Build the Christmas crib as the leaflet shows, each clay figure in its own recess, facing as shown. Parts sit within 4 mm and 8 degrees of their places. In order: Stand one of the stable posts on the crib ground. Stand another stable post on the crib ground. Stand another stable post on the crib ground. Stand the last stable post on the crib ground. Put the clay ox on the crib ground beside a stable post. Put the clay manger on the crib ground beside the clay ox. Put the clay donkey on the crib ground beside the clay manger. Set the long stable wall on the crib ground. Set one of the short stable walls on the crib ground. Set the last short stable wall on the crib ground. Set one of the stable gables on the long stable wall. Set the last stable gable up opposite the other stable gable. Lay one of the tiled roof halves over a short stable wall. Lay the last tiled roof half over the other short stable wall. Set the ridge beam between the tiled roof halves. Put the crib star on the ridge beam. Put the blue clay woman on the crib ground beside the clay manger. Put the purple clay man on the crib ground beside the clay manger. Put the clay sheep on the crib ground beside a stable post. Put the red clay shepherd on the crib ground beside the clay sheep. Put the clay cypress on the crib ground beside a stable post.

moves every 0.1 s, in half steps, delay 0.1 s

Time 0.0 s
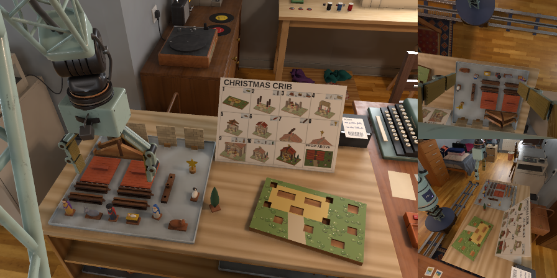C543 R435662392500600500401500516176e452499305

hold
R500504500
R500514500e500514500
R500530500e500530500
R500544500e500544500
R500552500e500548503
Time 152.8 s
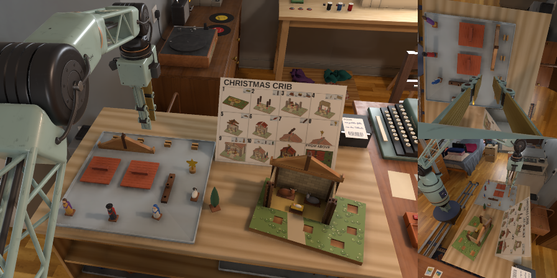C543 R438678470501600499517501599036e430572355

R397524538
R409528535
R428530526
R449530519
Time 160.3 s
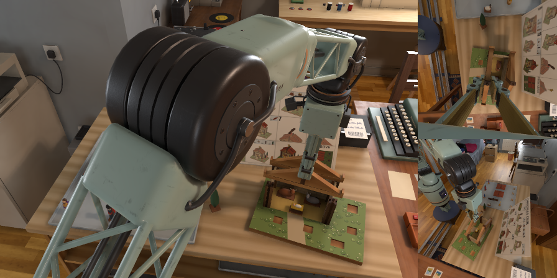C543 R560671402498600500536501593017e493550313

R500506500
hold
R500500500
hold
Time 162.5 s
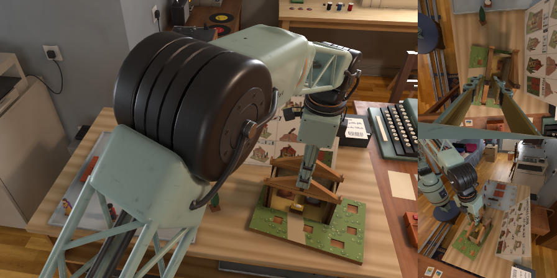C543 R560677402499600500536501593030e493552314

R500468500
R500450500
R500448500
R494458502
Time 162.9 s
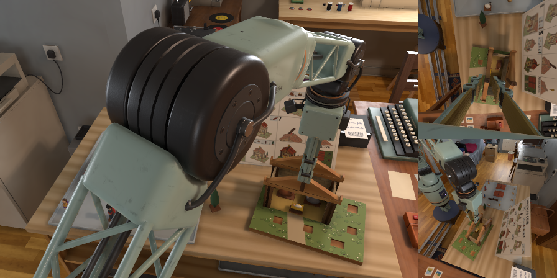C543 R560670402499600500536500593030e492550313

R485468503
R465482510
R444486515500498500500
R420496525500496500500
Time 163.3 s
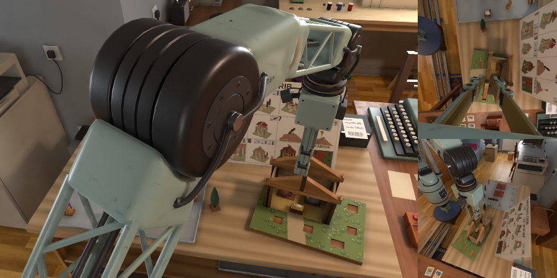C543 R555664403499600500536500593030e490547312

R402502528500494500500
R394510531500494500500
R393514532500494500500
R395520535498494501500
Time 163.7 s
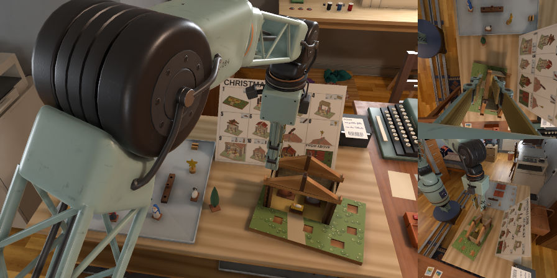C543 R533666409500600500531500595030e476542313

R395522535500494503500
R397524534500494503500
R397526534501494502500
R395530535501494502500
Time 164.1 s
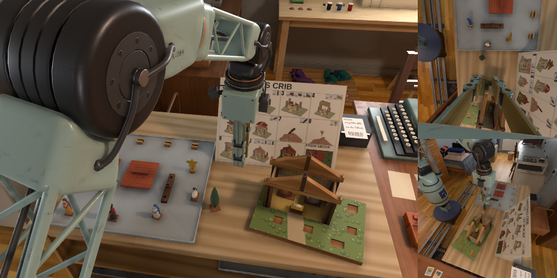C543 R511671417501600499527500596030e465541318

R397528534501494502500
R399528534501494502500
R398528536501494502500
R396530537502492503500
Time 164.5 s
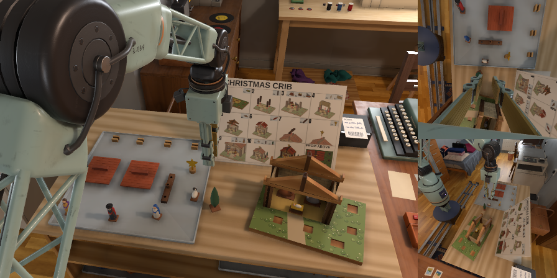C543 R492676423501600500524500597030e458541321

R398528536501492504500
R398528536500494503500
R397528538501494502500
R396530537501494502500
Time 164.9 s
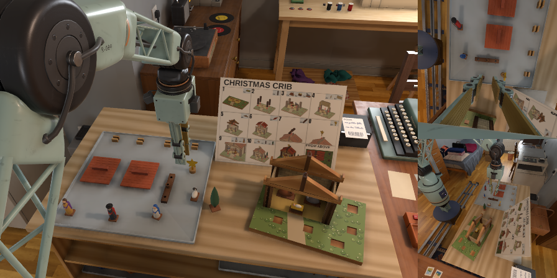C543 R468683431501600499519501598030e445545329

R397530538502494503500
R399532537
R399532537501498502500
R409534535
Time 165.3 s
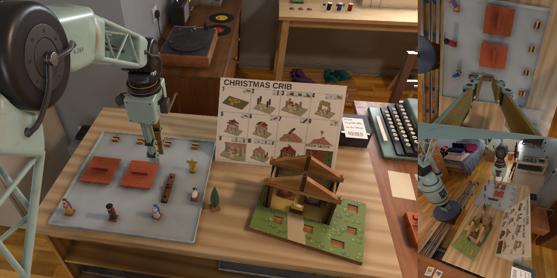C543 R447689439501600499516501599030e434549336

R422534531
R445536519
R463534514
R483532507
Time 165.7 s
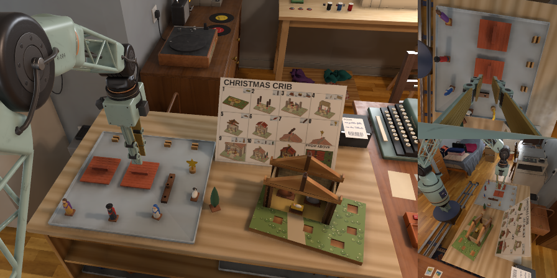C543 R434696443501600499516501599030e428554341

R495532503
R500522500
hold
R500500500
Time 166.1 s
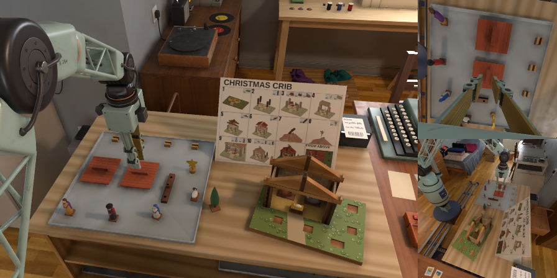C543 R434701444501600499516500599030e428556343

hold
R500502500
R502512499
R502526499501500502500
R502544499
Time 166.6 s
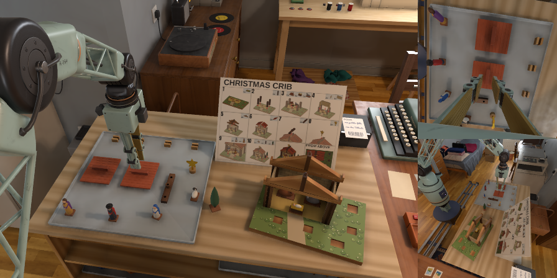C543 R434701444500600500516500599030e428556343

R500552500
R498546501
R500532500
R500516500
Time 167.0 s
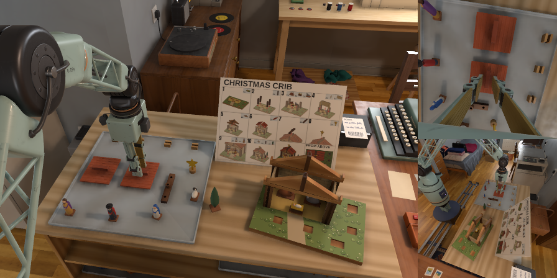C543 R434711444500600500516500599030e428560346

R500510500
R500504500
R500502500500500500470
hold
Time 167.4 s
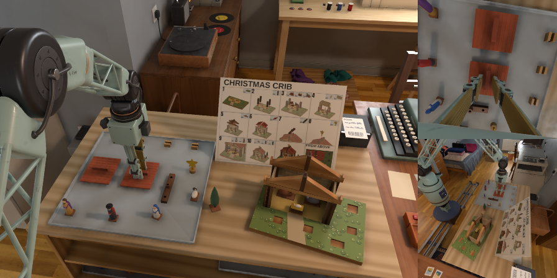C543 R434713444500600500516500599030e428561347

R500500500
hold
hold
hold
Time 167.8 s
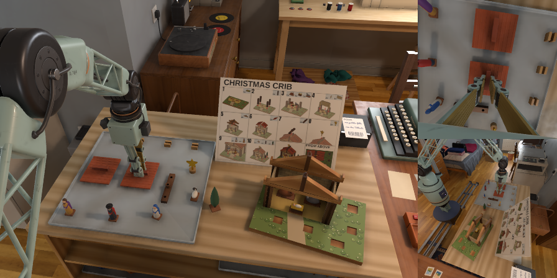C543 R434714444500600500516500599013e428562347

hold
R500494500
R500486500
R500474500
R500466500
